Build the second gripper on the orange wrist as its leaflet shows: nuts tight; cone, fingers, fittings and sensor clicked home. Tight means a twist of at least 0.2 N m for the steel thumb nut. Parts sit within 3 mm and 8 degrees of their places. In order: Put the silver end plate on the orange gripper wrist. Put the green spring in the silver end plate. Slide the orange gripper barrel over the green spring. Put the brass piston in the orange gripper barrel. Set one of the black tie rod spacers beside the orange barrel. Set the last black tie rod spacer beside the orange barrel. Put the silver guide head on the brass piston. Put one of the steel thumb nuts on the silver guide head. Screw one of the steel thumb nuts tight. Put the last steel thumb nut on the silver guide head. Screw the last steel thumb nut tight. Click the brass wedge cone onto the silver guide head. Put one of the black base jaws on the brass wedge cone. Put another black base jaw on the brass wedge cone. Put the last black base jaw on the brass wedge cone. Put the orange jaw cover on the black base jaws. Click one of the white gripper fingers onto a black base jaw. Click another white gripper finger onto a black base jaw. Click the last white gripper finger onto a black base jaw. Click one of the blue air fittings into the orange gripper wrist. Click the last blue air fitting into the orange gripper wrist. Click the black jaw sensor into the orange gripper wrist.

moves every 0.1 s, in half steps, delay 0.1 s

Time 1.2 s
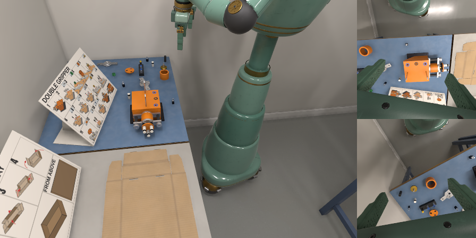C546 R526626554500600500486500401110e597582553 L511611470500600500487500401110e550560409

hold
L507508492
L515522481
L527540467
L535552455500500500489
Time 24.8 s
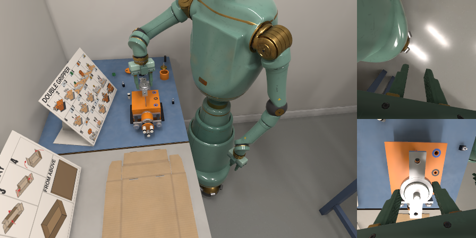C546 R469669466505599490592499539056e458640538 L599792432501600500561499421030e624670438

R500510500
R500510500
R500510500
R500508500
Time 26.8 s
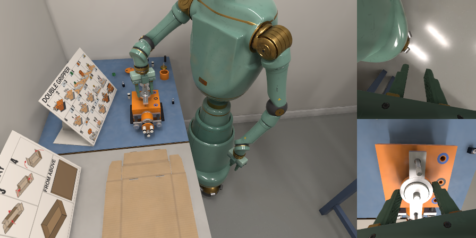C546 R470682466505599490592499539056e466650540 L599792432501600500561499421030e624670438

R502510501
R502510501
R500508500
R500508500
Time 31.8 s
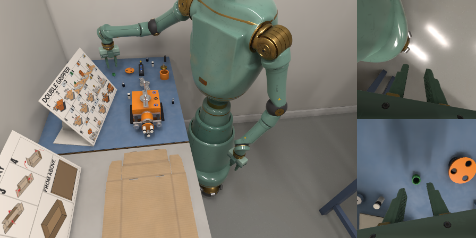C546 R409696548500600500592500540037e474643580 L599792432501600500561499421030e624670438

R502500501
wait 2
R500522500
R497544501
R498552499
R500546500500500500500
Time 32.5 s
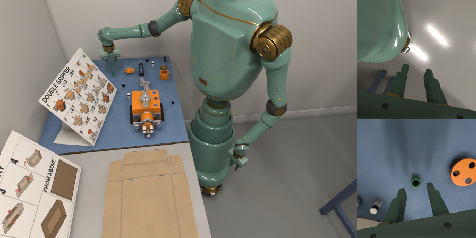C546 R409700548500600500592500540037e475645578 L599792432501600500561499421030e624670438

R502534501
R500524500
R500514500
R500508500
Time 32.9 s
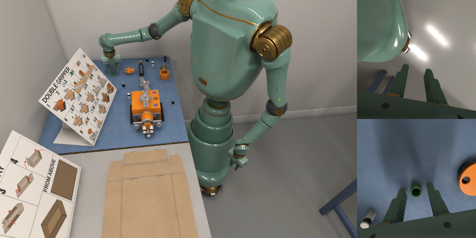C546 R409708549500600500592500540037e475648575 L599792432500600500561499421030e624670438

R500502500
hold
R500498500500500500463
hold
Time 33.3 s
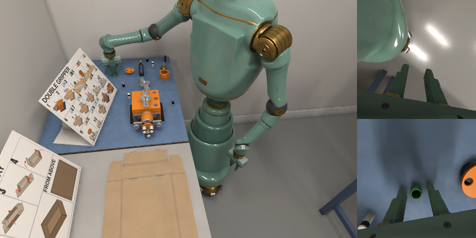C546 R409710548500600500592500540037e475648575 L599792432501600500561499421030e624670438

hold
hold
hold
hold
R503478495e502502501
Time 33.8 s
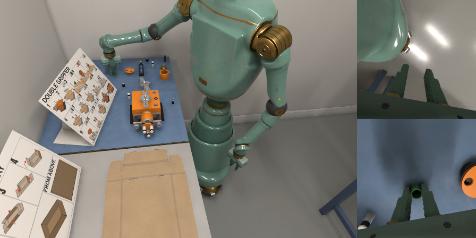C546 R409710548500600500592500540019e475648575 L599792432501600500561499421030e624670438

R509460484
R522458460
R536464433
R547464409
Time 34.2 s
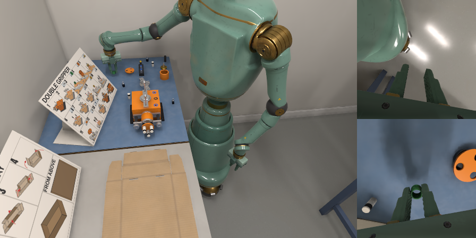C546 R412702542500600500592500540019e476648576 L599792432501600500561499421030e624670438

R553460397
R557458390e486506467
R558458388e480504457
R559458386e473498453
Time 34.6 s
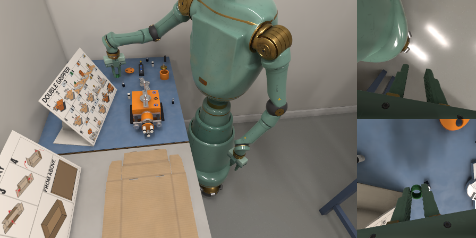C546 R423694520500600500592500540019e474649572 L599792432501600500561499421030e624670438

R559456386e468494446
R561456387e465492438
R564456387e464486433
R570456392e456470435
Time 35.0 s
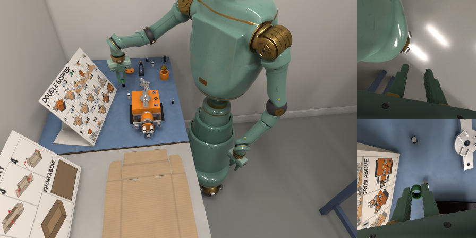C546 R436684496500600500592500540019e468648561 L599792432501600500561499421030e624670438

R577456400e456462438
R582458415e467468439
R584462429e478476440
R580472445e482476449
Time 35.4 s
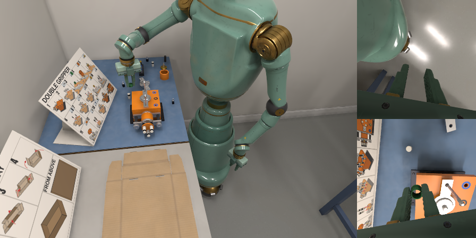C546 R452675476500600500592500540019e459641547 L599792432501600500561499421030e624670438

R576484457e484474457
R563500468e493488467
R547516476
R529524484
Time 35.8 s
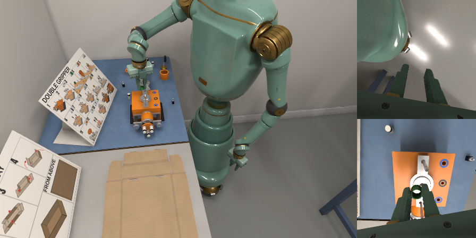C546 R467674468500600500592500540019e456637537 L599792432500600500561500421030e624670438

R514526491
R504516497
hold
hold
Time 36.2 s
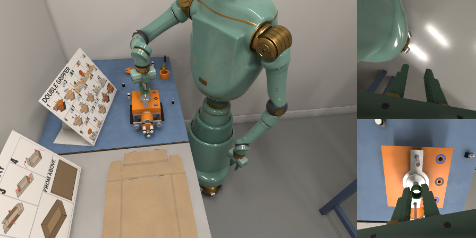C546 R469678466501600500592500540019e458641535 L599792432501600500561499421030e624670438

hold
R499502502
R497506501
R500508500
R502510501
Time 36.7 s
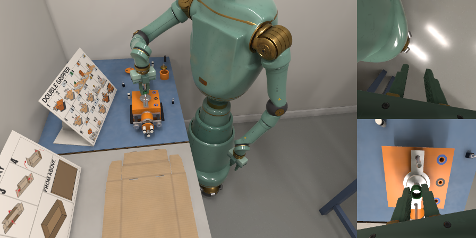C546 R469679466500600500592500540019e459641535 L599792432501600500561499421030e624670438

R502512501
R500510500
R500510500
R500510500
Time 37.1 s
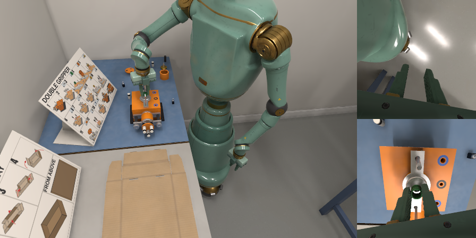C546 R469681466500600500592500540019e460643536 L599792432501600500561499421030e624670438

R500510500
R500510500
R500508500
R500506500
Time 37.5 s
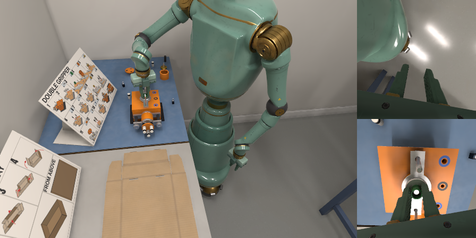C546 R469683466500600500592500540019e461644536 L599792432500600500561499421030e624670438

R500500500
hold
hold
hold
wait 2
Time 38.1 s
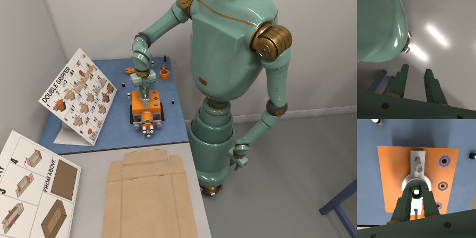C546 R469683466500600500592500540019e461644536 L599792432500600500561499421030e624670438

R500500500500500500510
R500500500500500500508
hold
R502488501
R502468501
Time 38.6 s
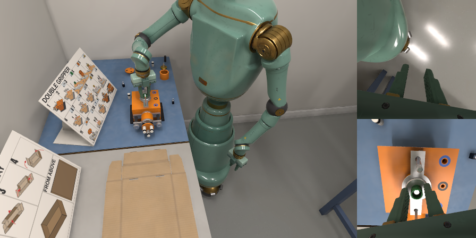C546 R469683466500600500592500540027e461644536 L599792432501600500561499421030e624670438

R500456500
R500452500
R500458500
R500468500
